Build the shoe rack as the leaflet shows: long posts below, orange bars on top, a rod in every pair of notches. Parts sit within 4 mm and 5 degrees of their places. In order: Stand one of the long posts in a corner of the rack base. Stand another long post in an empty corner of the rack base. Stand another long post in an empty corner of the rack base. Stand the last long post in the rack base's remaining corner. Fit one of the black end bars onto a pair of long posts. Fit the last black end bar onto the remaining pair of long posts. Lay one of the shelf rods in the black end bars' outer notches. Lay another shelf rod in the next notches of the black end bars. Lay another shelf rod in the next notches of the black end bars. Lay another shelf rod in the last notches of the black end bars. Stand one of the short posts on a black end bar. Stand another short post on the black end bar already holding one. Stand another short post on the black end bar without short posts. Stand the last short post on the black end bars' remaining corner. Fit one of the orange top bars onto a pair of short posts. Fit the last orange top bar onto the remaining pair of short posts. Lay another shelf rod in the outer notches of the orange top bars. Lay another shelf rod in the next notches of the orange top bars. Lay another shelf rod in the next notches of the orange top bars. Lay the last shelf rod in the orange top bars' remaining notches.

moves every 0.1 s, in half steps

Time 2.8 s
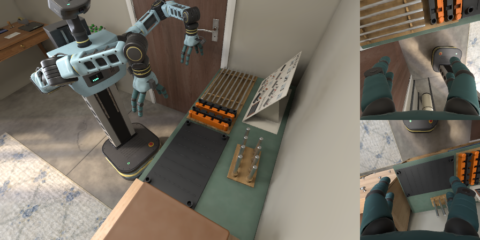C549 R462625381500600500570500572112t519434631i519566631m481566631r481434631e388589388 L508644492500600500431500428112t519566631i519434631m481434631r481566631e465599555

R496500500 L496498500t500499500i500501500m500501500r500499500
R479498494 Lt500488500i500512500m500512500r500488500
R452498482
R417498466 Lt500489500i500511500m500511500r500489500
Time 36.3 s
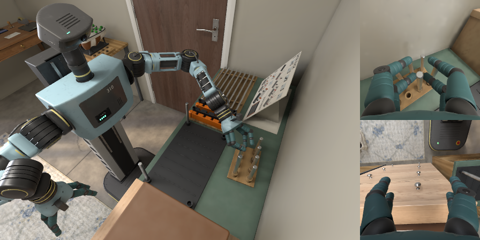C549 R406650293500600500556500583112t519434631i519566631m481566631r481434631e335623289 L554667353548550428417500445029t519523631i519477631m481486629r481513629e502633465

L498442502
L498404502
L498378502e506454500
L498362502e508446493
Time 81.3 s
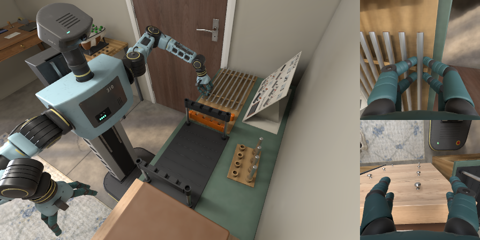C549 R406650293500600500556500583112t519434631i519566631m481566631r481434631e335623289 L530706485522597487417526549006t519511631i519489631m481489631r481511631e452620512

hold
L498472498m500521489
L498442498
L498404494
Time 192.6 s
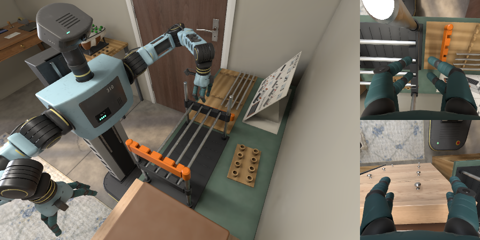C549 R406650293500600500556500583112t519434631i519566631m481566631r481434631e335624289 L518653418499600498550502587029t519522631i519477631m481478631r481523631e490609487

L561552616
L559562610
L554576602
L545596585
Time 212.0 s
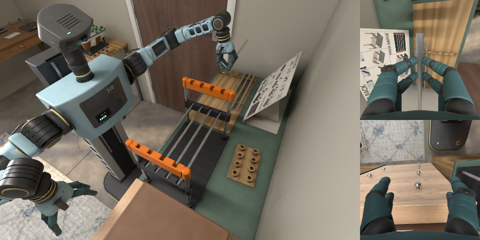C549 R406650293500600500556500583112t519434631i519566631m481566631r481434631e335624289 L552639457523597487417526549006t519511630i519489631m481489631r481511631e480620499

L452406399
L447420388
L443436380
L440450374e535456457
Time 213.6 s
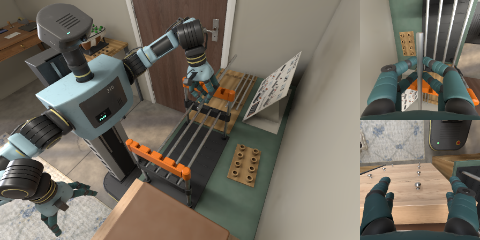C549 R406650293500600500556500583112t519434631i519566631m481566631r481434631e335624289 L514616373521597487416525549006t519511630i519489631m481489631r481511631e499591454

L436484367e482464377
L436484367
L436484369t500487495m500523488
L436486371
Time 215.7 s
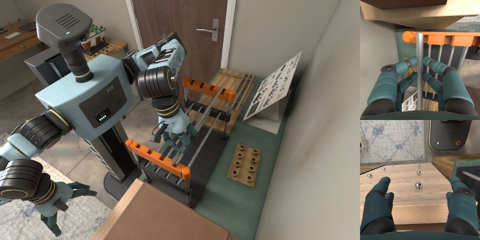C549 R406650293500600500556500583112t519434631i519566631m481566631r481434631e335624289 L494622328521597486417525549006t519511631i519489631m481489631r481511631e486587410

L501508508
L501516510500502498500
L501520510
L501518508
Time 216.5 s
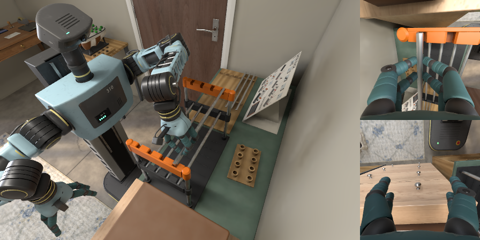C549 R406650293500600500556500583112t519434631i519566631m481566631r481434631e335624289 L495627329522597485417526549006t519511631i519489631m481489631r481511631e489589413

L498518504504500498500
L498520502506500498500
L498520502
L498518502504500498500
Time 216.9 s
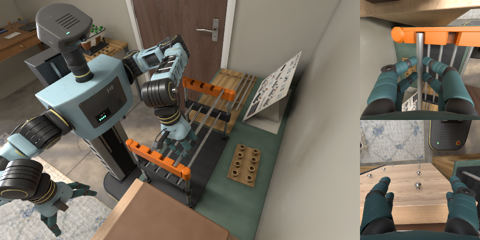C549 R406650293500600500556500583112t519434631i519566631m481566631r481434631e335624289 L494630329523597488417526550006t519511631i519489631m481489631r481511631e489590412

hold
hold
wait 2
Lt500494498i500512495m500512495r500489496
Lt500499500i500499500m500501500r500501500
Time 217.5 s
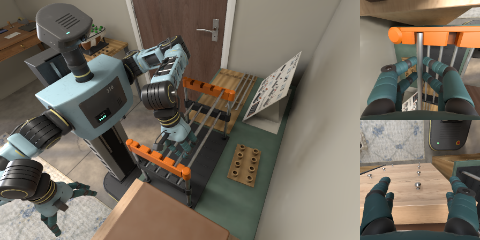C549 R406650293500600500556500583112t519434631i519566631m481566631r481434631e335624289 L494632329523597488417526550006t519511631i519489631m481489631r481511631e489590411

Lt500502500i500498500m500498500r500502500
L500500504t500504500i500496500m500496500r500504500
Lt500506500i500495500m500494500r500505500
Lt500505500m500495500r500505500
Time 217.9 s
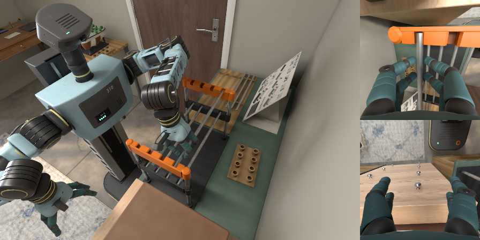C549 R406650293500600500556500583112t519434631i519566631m481566631r481434631e335624289 L495632329523597489417526550014t519515631i519484631m481485631r481515631e489590411

Lr500503500
Li500499500
L496482504
L494454506
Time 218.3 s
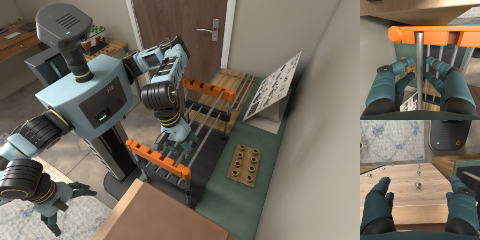C549 R406650293500600500556500583112t519434631i519566631m481566631r481434631e335624289 L495631330523597489417526550020t519518631i519482631m481482632r481518631e489590411

L497420514
L506394528m500501500e477458510
L520394555
L539416585
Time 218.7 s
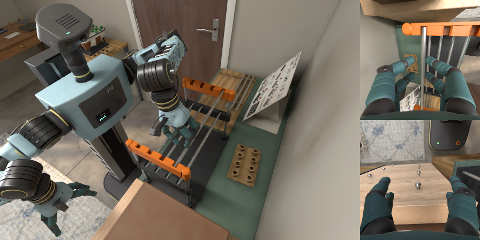C549 R406650293500600500556500583112t519434631i519566631m481566631r481434631e335624289 L495616333523597488418526550020t519518631i519482631m481482632r481518631e487585413

L553450610
L562484626
L562506630e547516619
L562518632e540522623
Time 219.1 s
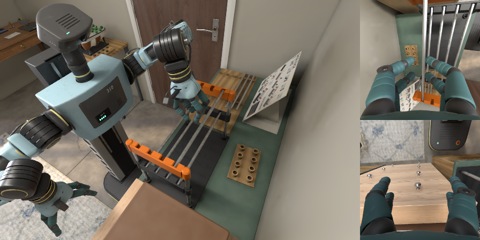C549 R406650293500600500555500583112t519434631i519566631m481566631r481434631e335624289 L505611352523596488418527550020t519518631i519482631m481482632r481518631e494584431

L560522632e532528624
L562524632e523534621
L562524632500498502500e515540617
L564524631e507544614
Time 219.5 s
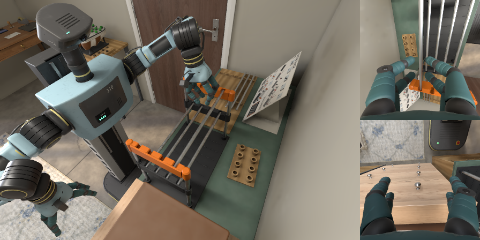C549 R406650293500600500555500583112t519434631i519566631m481566631r481434631e335624289 L515614373524596487418527550020t519518631i519482631m481482632r481518631e498589451

L562524632e498546608
L562524632e490548605
L562524632e483548598
L562524632
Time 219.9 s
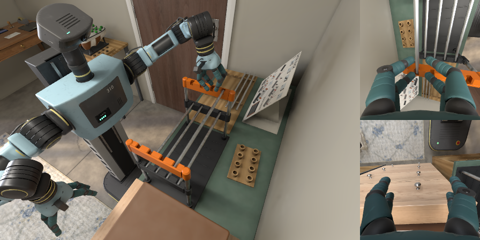C549 R406650293500600500556500583112t519434631i519566631m481566631r481434631e335624289 L526618394523596487417527549020t519518631i519482631m481482632r481518631e497597469

L562524632
L562524632
L562524632
L562524630
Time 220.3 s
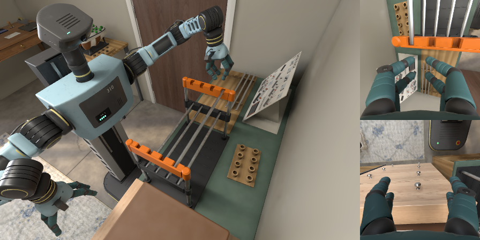C549 R406650293500600500556500583112t519434631i519566631m481566631r481434631e335624289 L535621413523597487417526549020t519518631i519482631m481482632r481518631e493605483

L562524630500500500500
L562524630
L562532630
L560542626
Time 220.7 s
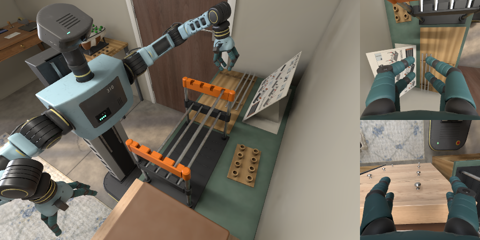C549 R406650293500600500556500583112t519434631i519566631m481566631r481434631e335624289 L547626437522596486417526549020t519518631i519482631m481482632r481518631e488612491

L555558618
L551576608
L543596595
L536614577
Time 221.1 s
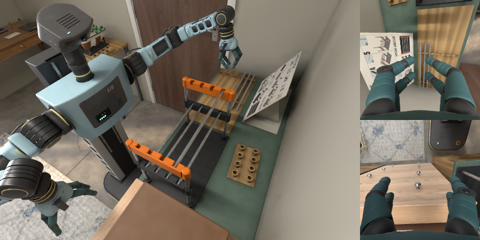C549 R406650293500600500556500583112t519434631i519566631m481566631r481434631e335624289 L556637455522597486417526549020t519518631i519482631m481482632r481518631e483617496

L526628556
L517636539
L508640521
L501644512
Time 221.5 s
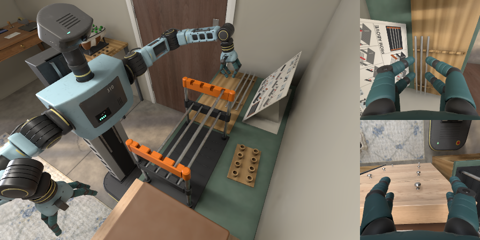C549 R406649293500600500556500583112t519434631i519566631m481566631r481434631e335624289 L560659463522597487417526549020t519518631i519482631m481482632r481518631e479621500

L498644504
L496644502
L496634500
L496614500
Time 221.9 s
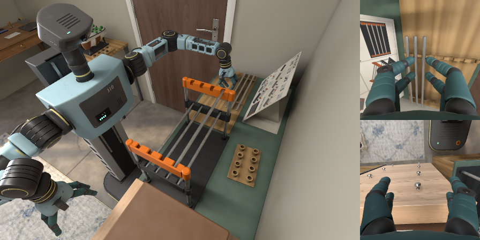C549 R406650293500600500556500583112t519434631i519566631m481566631r481434631e335624289 L560683463522597487417526549020t519518631i519482631m481482632r481518631e478623501

L496582500
L496546500
L496518500500500500500
hold
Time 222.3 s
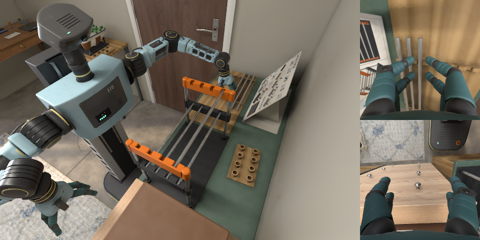C549 R406650293500600500555500583112t519434631i519566631m481566631r481434631e335624289 L560693463522597487417526549020t519518631i519482631m481482632r481518631e479623500

L498500500
hold
L500502502
L507512508
L515526515
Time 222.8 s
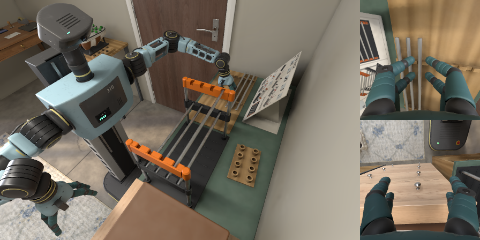C549 R406650293500600500556500583112t519434631i519566631m481566631r481434631e335624289 L560694464522597487417526549020t519518631i519482631m481482632r481518631e479623500

L517534513
L515538507
L510536501
L508534497
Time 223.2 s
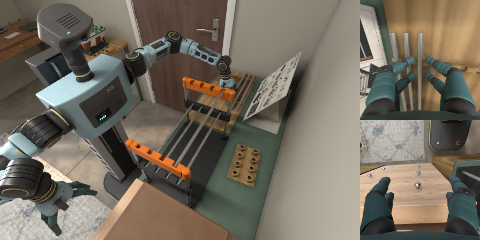C549 R406650293500600500555500583112t519434631i519566631m481566631r481434631e335624289 L563699465522597487417525549020t519518631i519482631m481482632r481518631e482624497

L506532496
L506530496
L504522498
hold
